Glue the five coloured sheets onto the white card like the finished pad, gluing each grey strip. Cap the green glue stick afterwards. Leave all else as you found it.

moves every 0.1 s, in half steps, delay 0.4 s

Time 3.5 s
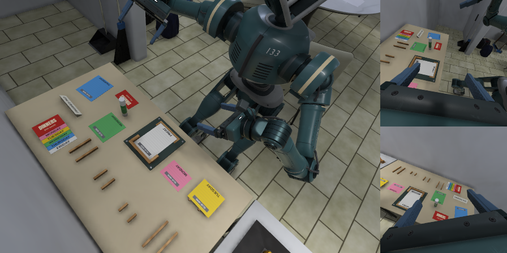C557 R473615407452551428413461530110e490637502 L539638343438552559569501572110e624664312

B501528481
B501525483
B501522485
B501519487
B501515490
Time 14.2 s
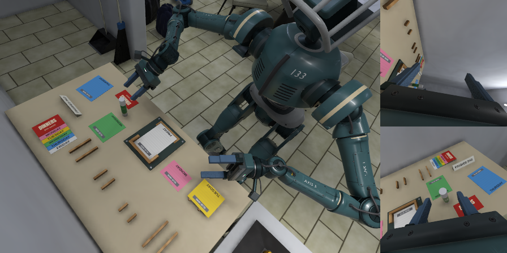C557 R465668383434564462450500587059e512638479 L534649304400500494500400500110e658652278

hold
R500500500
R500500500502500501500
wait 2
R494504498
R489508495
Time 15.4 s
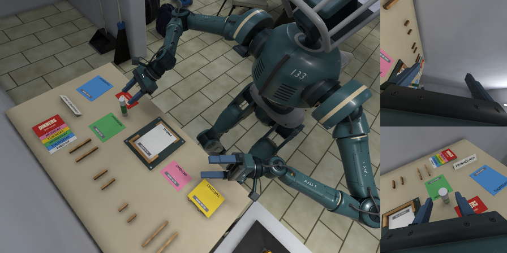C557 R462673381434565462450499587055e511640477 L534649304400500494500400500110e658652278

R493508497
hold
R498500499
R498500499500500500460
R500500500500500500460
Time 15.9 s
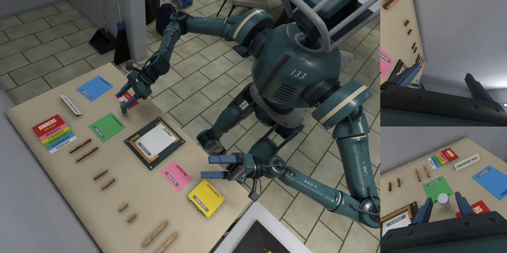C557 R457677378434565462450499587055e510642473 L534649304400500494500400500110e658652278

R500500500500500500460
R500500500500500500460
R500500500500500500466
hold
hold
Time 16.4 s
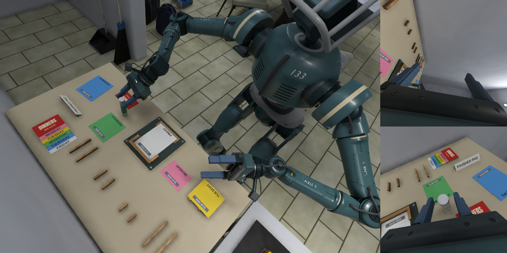C557 R457677378434565462450499586043e510643473 L534649304400500494500400500110e658652278

hold
R500494500
R501486498498500499500
R507476494494500498500
R515472489492500494500
R526474479482500490500
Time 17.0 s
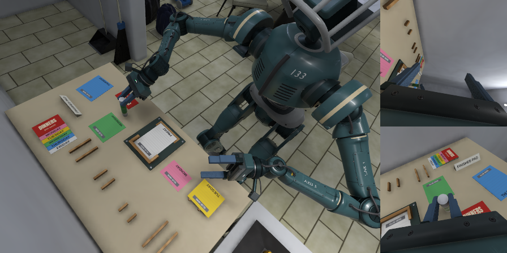C557 R457677378434565462450499586023e510643473 L534649304400500494500400500110e658652278

R537480470476498485500
R544486464473498482500
R545484461469498480500
R548486459469498480500
R547484461469498480500
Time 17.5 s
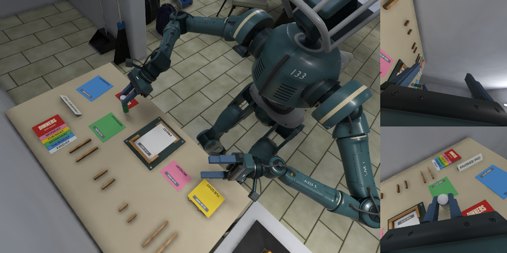C557 R460671375437564457450508586023e510641473 L534649304400500494500400500110e658652278

R547484461468498482500
R547484461468498482500
R547484461469498480500
R547482461469498480500
R547482461469498480500
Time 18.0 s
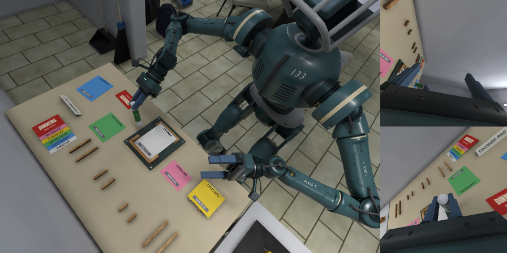C557 R472667366449561439453540579023e511643474 L534649304400500494500400500110e658652278

R546482463468498482500
R546484463468498482500
R546482463469498480500 L499500502500500500475
R547482461469498480500 L504500510
R547482461469498480500 L511502524501504498460
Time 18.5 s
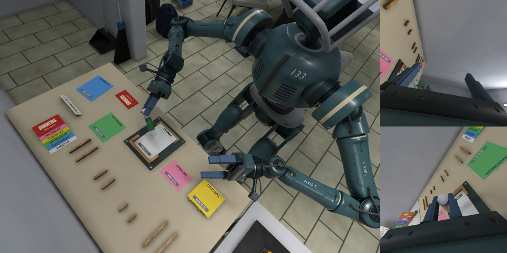C557 R485662356460549422462568562023e512648473 L534649304400500494500400500110e658652278

R546482463468498482500 L520504550501510498460
R545482465468498482500 L527506570500514500465
R545480465469498480500 L523506573500514500500
R545480465469498480500 L509504565500512500500
R545482467471498481500 L488502543500508500500
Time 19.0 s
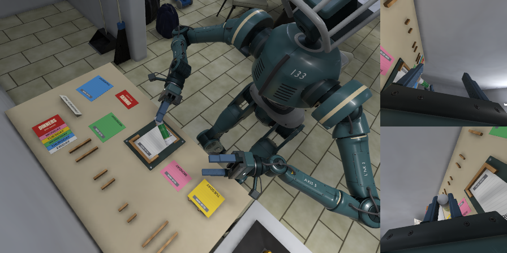C557 R497658347468533411474587542023e515658469 L535649305400500495500400500095e658652278

R541484470472498484500 L473500523
R530488476479500487500 L470502509500502500500
R520492484486500492500 L477500503
L488500502
R503498499498500499500
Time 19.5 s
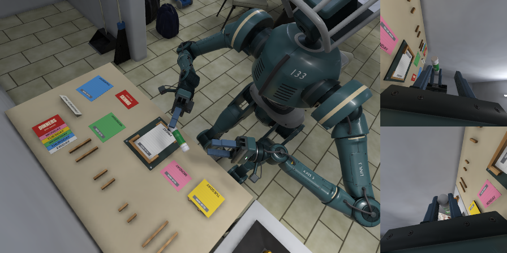C557 R510652337475510404493599512023e523673460 L538650322400500506500400500055e656656279

hold
R500500500
hold
hold
L494502499
L484504502500502500500
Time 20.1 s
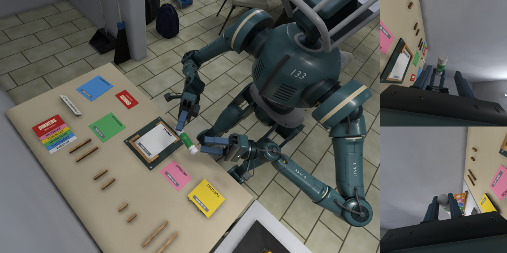C557 R515650333475500403500600500023e529680456 L533650324400500507500400500055e651658279

L472506503502504501500
L465508507502504501500
L458506506502504501500
L456504505
L461502505500502500500
L467500506
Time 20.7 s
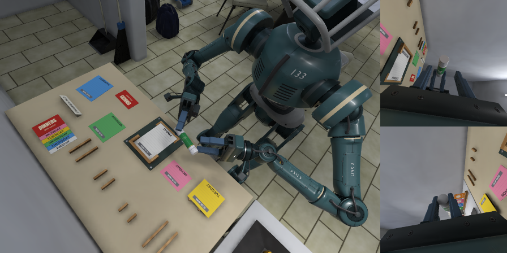C557 R515650333475500403500600500023e529680456 L530651324400500508500400500055e648659279

L477500503
L487500501
hold
hold
L501500498500500500460
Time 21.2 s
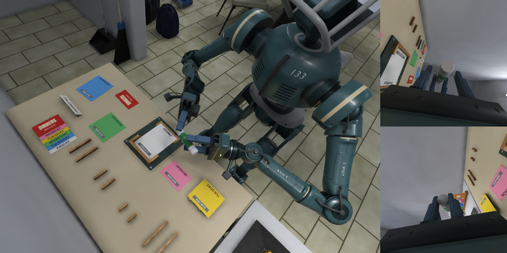C557 R515650333475500403500600500023e529680456 L519652326401500511500400499055e638661281

L500500500500500500460
L500500500500500500460
L500500500500500500460
L500500500500500500465
hold
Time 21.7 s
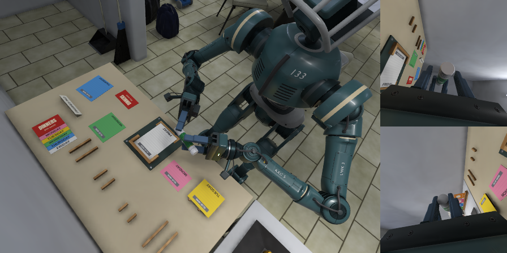C557 R515650333475500403500600500023e529680456 L518652326401499511500400499048e636661281

L500500500
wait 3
R498500504
R495500507
R490500513
R485500520
R479500528
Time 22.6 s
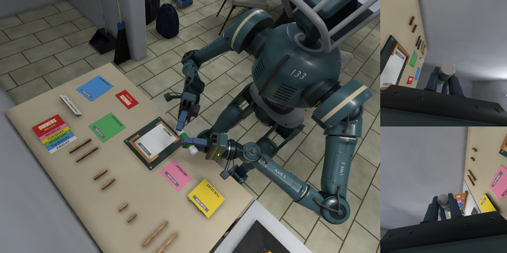C557 R515650333475500403500600500023e529680456 L518652326401500511500400499022e636661281

R472500534
R477502529504498502500 L503500497500500500500
R474506521507498505500 L500502500496500498500
R467514512514498513500 L496506498492500494500
R460522502520498519500 L494510498484502491500
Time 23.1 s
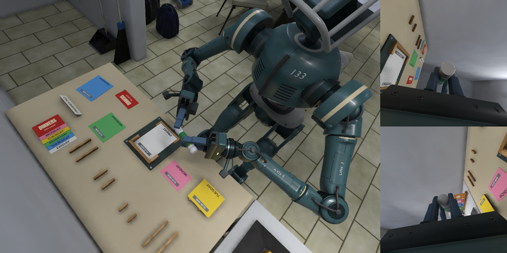C557 R512650337475500403500600500023e528678460 L517652326401500510500400499022e636661281

R455526498526498522500 L491514496477504488500
R455528494527496523500 L489520495470504485500
R455528494529496523500 L490522493468504482500
R455528494529496523500 L491522492468504482500
R455528494528496525500 L490520493467504481500
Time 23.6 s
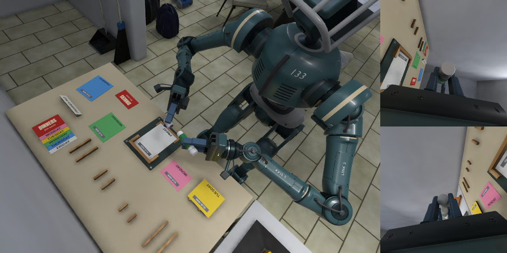C557 R504653341477508403491599510023e521667468 L517653325401504511497400505022e635657279

R455530494528496525500 L490520493467504481500e468436488
R455530494529498523500 L490520493467504481500
R455528494529498523500 L491520492468504482500
R455526494529496523500 L491520492468504482500
R455528494529496523500 L491520492467504481500
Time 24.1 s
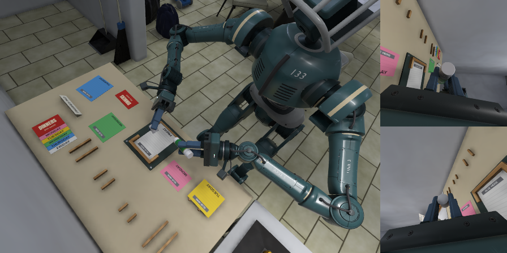C557 R492661339476527407469589534023e511652465 L514659324403522511483408534022e629643275

R455528494527496523500 L491520492467504481500
R457528495527496524500 L491520492468504482500
R454526496528496525500 L491520492468504482500
R454526496529496523500 L491520492468504484500
R454526496529498523500 L491518490468504484500
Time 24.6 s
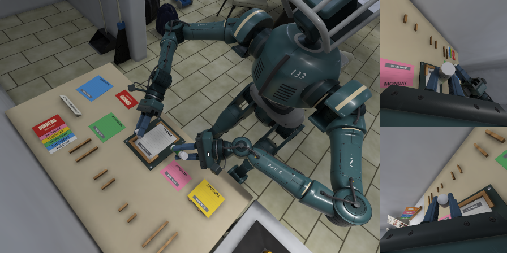C557 R480669337470545416449567554023e505644458 L512664321409541505471427561022e621629274

R454526496528498525500 L491518490468504482500
R454526496527496524500 L491518490467504481500
R454524496527496523500 L491518490467504481500
R456526496527498523500 L491518490468504482500
R460530496524498521500 L491516490468502482500
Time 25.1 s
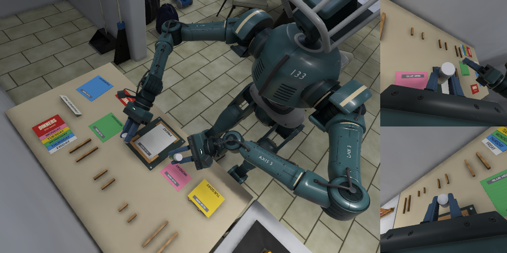C557 R467676335461558428435538566023e502640449 L509670319416554494464454581022e612619277

R471540496518498514500 L493514491471502486500
R483544499509498508500 L494512493479502489500
R494546499505500504500 L498506495488502493500
R497544501 L498502499493502497500
R500532500
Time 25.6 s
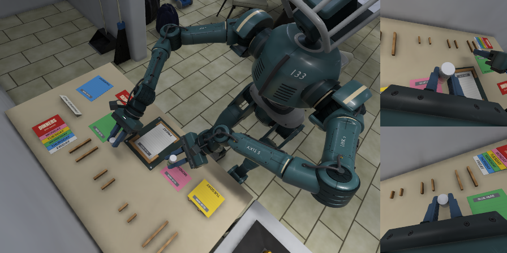C557 R455684334450564442428506569023e502638439 L507675316426563478462487592022e601611284

R502524501 L500502500500500500500
R500514500
R500508500
R500504500
R500504500500500500500
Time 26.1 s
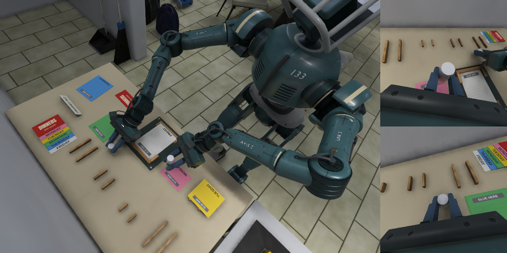C557 R453695334447565445427500569023e503643435 L506676315429565472463500593022e598609287

hold
hold
R500504500500500500522
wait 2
L500498500
hold
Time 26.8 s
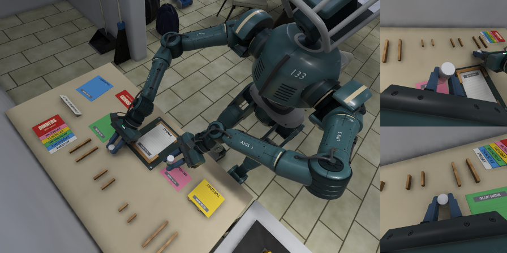C557 R453697333447564444427500569023e503644435 L506676315429565472463500593022e598610287

hold
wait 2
R500494500500500500526
R500486500500500500540
R500474500500500500540
R500464500500500500540
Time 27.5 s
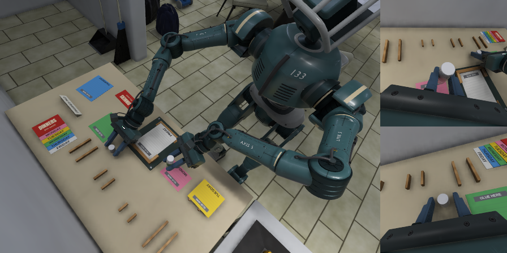C557 R453697333447564444427500569045e503644434 L506676315429565472463500593022e598609287

R500460500500500500540
R500464500501500498534
R500472500
R500480500500500500500
hold
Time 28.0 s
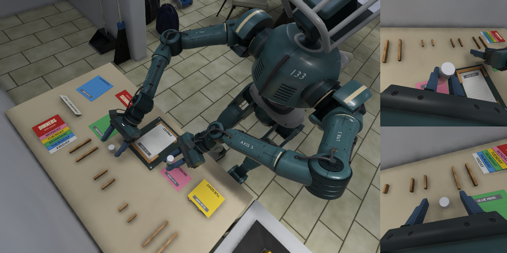C557 R453691333447564444427500569081e502642435 L506676315429565472463500593022e598609287

hold
R500500500
hold
hold
B501497500
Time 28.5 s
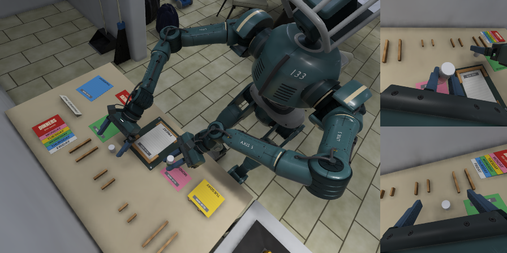C557 R453686334447564445427500569110e502638436 L506676315429565472463500593022e598609287

B502492500
B504487500
B505482500
B507477500
B508472500
B509469500
B510467501
B511465501
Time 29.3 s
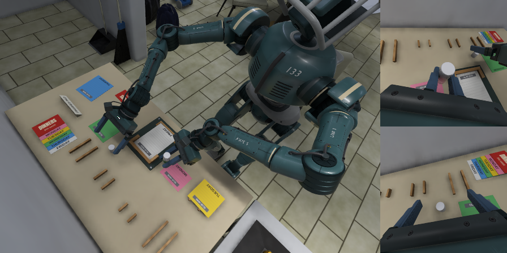C557 R449686337447564445427500569110e498638439 L502676318429565472463500593022e594609290

B511463500
B511463500
B511464500
B510465500
B509467500
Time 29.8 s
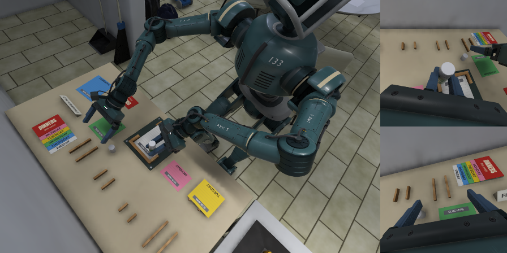C557 R435686347447564445427500569110e484638450 L488676328429565472463500593022e580609300

B509470500
B508474500
B507479501
B505483501
B503488500
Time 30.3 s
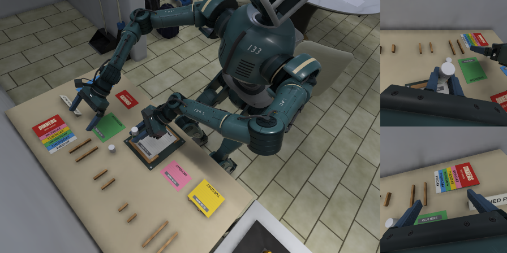C557 R419686360447564444427500569110e468638462 L472676341429565472463500593022e564609313

B502493500
hold
hold
hold
hold
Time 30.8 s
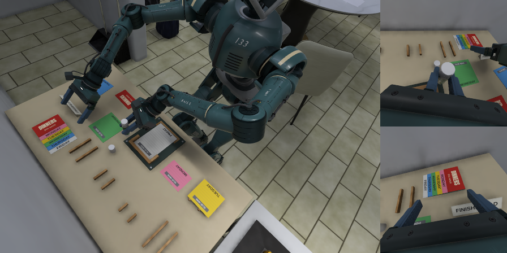C557 R411686366448564444427500568110e459638469 L464676347429565472463500593022e555609320

hold
R504500517500498500500 L514504493
R506500535500496500500 L533506484500502500500
R512500564501494498500 L555510474501504498500
R517500586501492498500 L566516468499504497500
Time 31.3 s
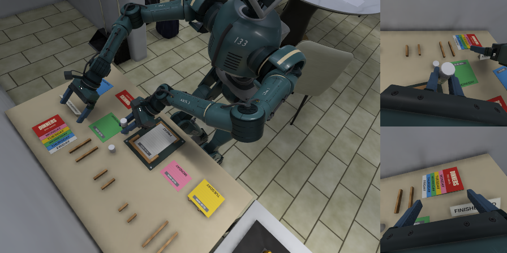C557 R410686367448564444427500569110e458638469 L463676348429565472463500593022e555609320

R519500602503492499500 L557520474499504497500
R520502605503490497500 L538522488
R519506602502490496500 L513518501
R517510592501492498500 L496514509
R514516578503494499500 L492508508
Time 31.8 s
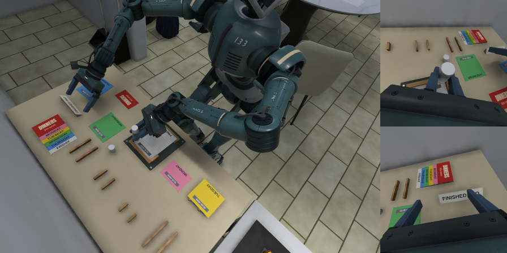C557 R413685382451565442424500565110e458637483 L475679342429566473465500594022e564610314

R511520559
R507518540501498498500
R503514523500498500500
R502508512
hold
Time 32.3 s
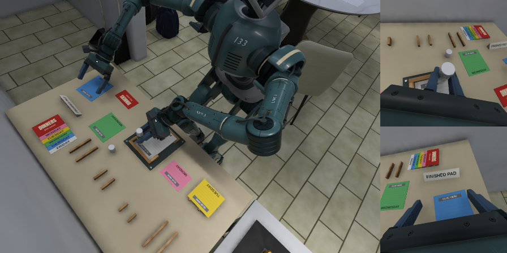C557 R417687405455567440420500560110e465633508 L477683343429566474466501594022e566612313

hold
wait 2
R499504502 L497504501499500497500
R500510504 L497508501498500495500
R499520506 L497514501496500494500
R499526508499498497500 L497518503494500493500
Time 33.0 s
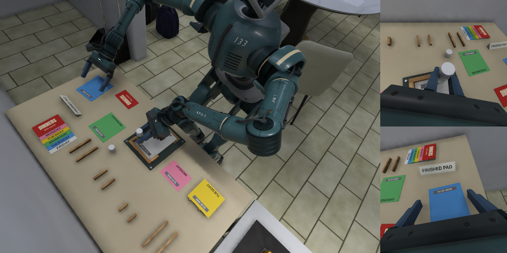C557 R418690411456567440419500559110e467633512 L477683343429566474466501594022e566612313

R500526504 L497522503
R499524502500500500500 L499522502497500497500
R500518500 L500520500
R500512500 L500514500
R500506500 L503510497
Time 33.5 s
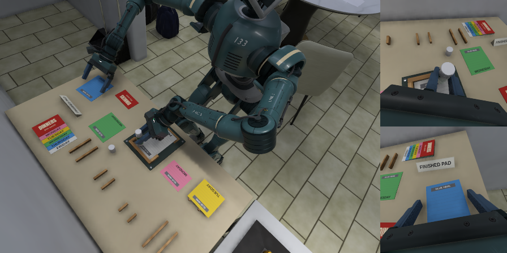C557 R418695412457567439419501558110e467633513 L476686343433568472466505594022e563613314

L508512492
L512512488
R500504500502500501497 L519512482
L522512479
R499504502502500501497 L523512477
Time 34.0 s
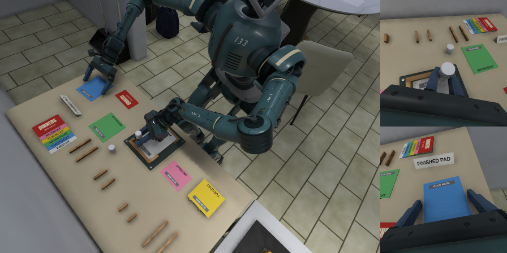C557 R418698412457567439419501558110e467635512 L476689343432568471466506594022e561615315

L520512478
R497504501502500501497 L521512476
L523512477
L523512477
L523512477
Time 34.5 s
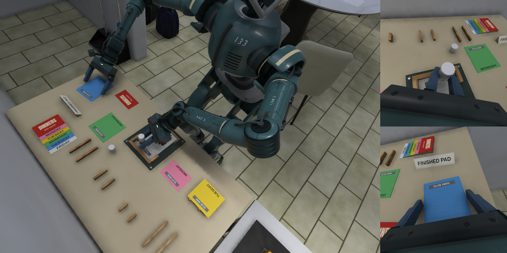C557 R418698412457566439419501558105e467635512 L479689340432568472467505594022e566615312

L523512477
L520510478
L518508479
L513502486
L511492490
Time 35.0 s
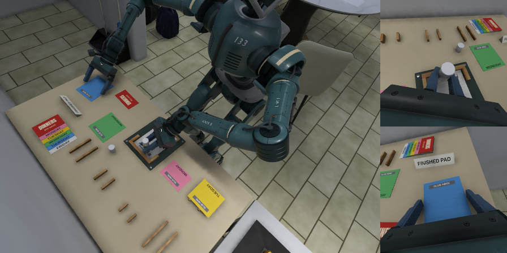C557 R418698412457566439419501558104e467635512 L484689336432568472467505594022e571615310

L512480488
L514468482e526472496
L527466472e545478491
L538468462e573496482
L543472455e579502484
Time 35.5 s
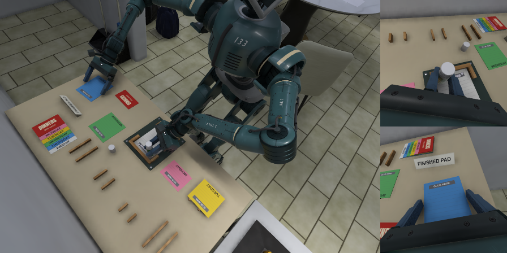C557 R418698412457566439419501558104e467635512 L487688332433569471466506594022e575613308

L541474456
L531480468
L520488478e538504497
L510496491
L503500497
